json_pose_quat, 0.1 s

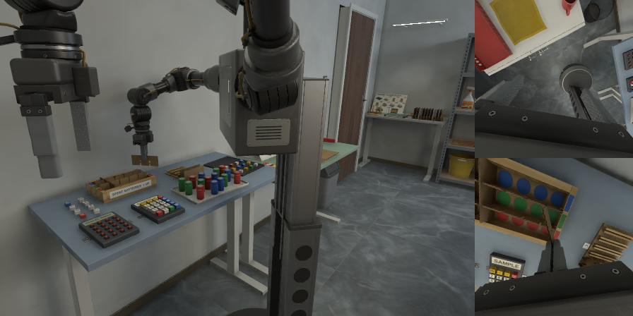R 457 -473 141, 0 0 -100, -32 -95 0, 2. L 415 480 434, 0 0 -100, 0 -100 0, 110. Base. Camera 258 890 545, -17 -94 -30, -98 18 1
{"right": {"position": [0.457, -0.473, 0.141], "rotation": [0.002, -0.987, 0.163, -0.001], "gripper": 0.002}, "left": {"position": [0.415, 0.480, 0.434], "rotation": [0.000, -1.000, 0.000, 0.000], "gripper": 0.110}, "base": [0.000, 0.000, 0.000]}

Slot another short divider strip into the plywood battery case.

{"right": {"position": [0.488, -0.459, 0.141], "rotation": [0.002, -0.969, 0.248, -0.001], "gripper": 0.000}, "base": [0.000, 0.000, 0.001]}
